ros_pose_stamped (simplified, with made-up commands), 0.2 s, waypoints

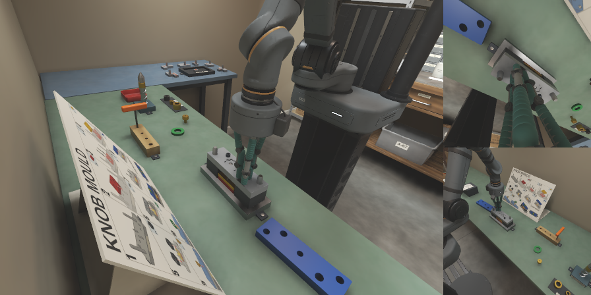R 518 109 907, -1 -1 -100, 99 -15 -1, 11. Base. Camera 833 408 1266, -52 -66 -55, -81 58 7
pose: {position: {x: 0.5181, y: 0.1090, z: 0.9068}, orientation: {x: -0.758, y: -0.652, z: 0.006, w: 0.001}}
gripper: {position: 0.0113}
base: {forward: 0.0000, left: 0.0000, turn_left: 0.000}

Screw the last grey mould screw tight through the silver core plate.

pose: {position: {x: 0.5183, y: 0.1094, z: 0.9070}, orientation: {x: -0.891, y: -0.455, z: 0.005, w: 0.003}}
gripper: {position: 0.0000}
base: {forward: 0.0000, left: 0.0003, turn_left: 0.000}
